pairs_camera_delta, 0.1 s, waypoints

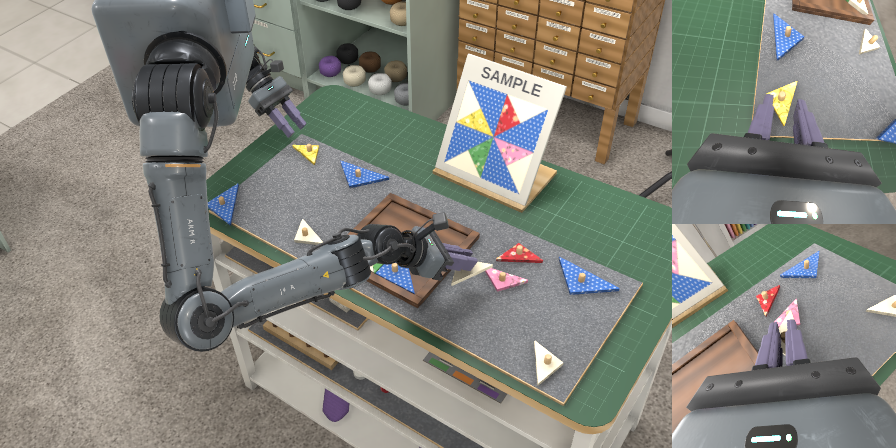R 253 70 1490, 84 16 52, 31 64 -70, 12. L -102 -238 1888, 62 79 1, -69 55 -47, 30. Base. Camera 1217, -9 -71 -70

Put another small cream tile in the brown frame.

R: position x=-59 y=-10 z=+32 rotation rx=-1.2 ry=-12.7 rz=-12.4 grip=-12 | L: position x=+1 y=-1 z=+0 rotation rx=+0.1 ry=+0.2 rz=+0.1 | base forward=+0 left=+0 turn_left=+0.0
